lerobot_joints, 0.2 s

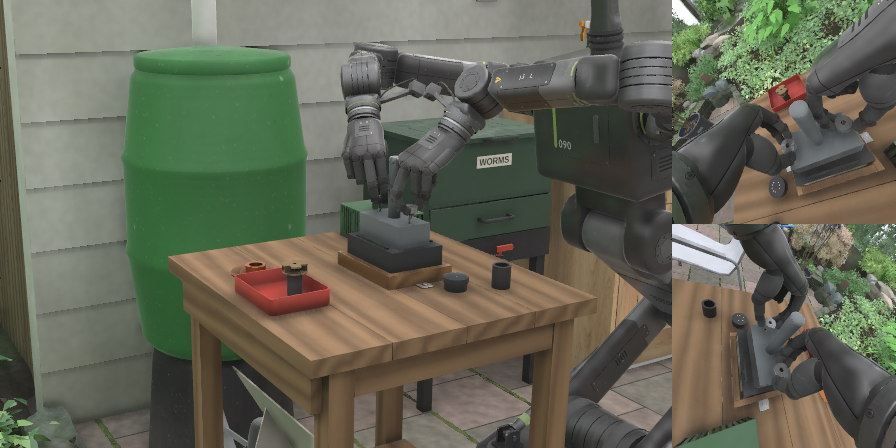R joints 109 37 -96 95 105 -53 3, 532 -51 131, -12 8 -99, 57 82 0, 19, tips 16 29 124, 24 62 126, 7 63 125, -10 42 56, -22 42 51. L joints 119 30 -105 111 66 -69 96, 531 46 133, 2 -17 -99, -100 -9 -1, 18, tips 16 -29 124, 23 -63 125, 6 -61 125, -10 -43 56, -22 -42 51. Torso joints 185. Base. Camera 1424 1340 519, -48 -84 -26, -87 50 1
{"right_j1.pos": 109.1, "right_j2.pos": 37.0, "right_j3.pos": -95.6, "right_j4.pos": 94.6, "right_j5.pos": 104.7, "right_j6.pos": -52.5, "right_j7.pos": 2.7, "right_grip.pos": 19, "right_thumb_x.pos": 15.9, "right_thumb_y.pos": 28.7, "right_thumb_z.pos": 124.4, "right_index_x.pos": 23.9, "right_index_y.pos": 61.8, "right_index_z.pos": 125.6, "right_middle_x.pos": 6.6, "right_middle_y.pos": 62.9, "right_middle_z.pos": 125.1, "right_ring_x.pos": -9.9, "right_ring_y.pos": 42.2, "right_ring_z.pos": 56.2, "right_little_x.pos": -21.9, "right_little_y.pos": 41.8, "right_little_z.pos": 50.7, "left_j1.pos": 119.3, "left_j2.pos": 30.2, "left_j3.pos": -105.0, "left_j4.pos": 110.7, "left_j5.pos": 66.2, "left_j6.pos": -69.2, "left_j7.pos": 96.0, "left_grip.pos": 19, "left_thumb_x.pos": 15.5, "left_thumb_y.pos": -29.3, "left_thumb_z.pos": 124.2, "left_index_x.pos": 23.3, "left_index_y.pos": -63.1, "left_index_z.pos": 125.2, "left_middle_x.pos": 6.4, "left_middle_y.pos": -61.5, "left_middle_z.pos": 125.2, "left_ring_x.pos": -9.9, "left_ring_y.pos": -42.8, "left_ring_z.pos": 55.7, "left_little_x.pos": -21.8, "left_little_y.pos": -42.0, "left_little_z.pos": 51.0, "t1.pos": 184.7, "forward.pos": 0.0, "left.pos": 0.0, "turn_left.pos": 0.0}

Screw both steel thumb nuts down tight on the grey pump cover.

{"right_j1.pos": 109.1, "right_j2.pos": 36.9, "right_j3.pos": -95.2, "right_j4.pos": 94.2, "right_j5.pos": 105.1, "right_j6.pos": -52.9, "right_j7.pos": 2.5, "right_grip.pos": 3, "right_thumb_x.pos": 17.0, "right_thumb_y.pos": 37.8, "right_thumb_z.pos": 122.4, "right_index_x.pos": 23.5, "right_index_y.pos": 57.0, "right_index_z.pos": 124.3, "right_middle_x.pos": 6.2, "right_middle_y.pos": 57.8, "right_middle_z.pos": 123.2, "right_ring_x.pos": -10.0, "right_ring_y.pos": 42.0, "right_ring_z.pos": 56.5, "right_little_x.pos": -21.2, "right_little_y.pos": 41.0, "right_little_z.pos": 51.3, "left_j1.pos": 119.3, "left_j2.pos": 30.2, "left_j3.pos": -104.9, "left_j4.pos": 110.5, "left_j5.pos": 66.4, "left_j6.pos": -69.2, "left_j7.pos": 95.7, "left_grip.pos": 3, "left_thumb_x.pos": 16.3, "left_thumb_y.pos": -40.3, "left_thumb_z.pos": 121.4, "left_index_x.pos": 22.3, "left_index_y.pos": -57.5, "left_index_z.pos": 123.5, "left_middle_x.pos": 6.3, "left_middle_y.pos": -56.9, "left_middle_z.pos": 123.2, "left_ring_x.pos": -10.1, "left_ring_y.pos": -42.4, "left_ring_z.pos": 56.1, "left_little_x.pos": -21.1, "left_little_y.pos": -41.2, "left_little_z.pos": 50.9, "t1.pos": 184.6, "forward.pos": -0.1, "left.pos": 0.0, "turn_left.pos": 0.0}
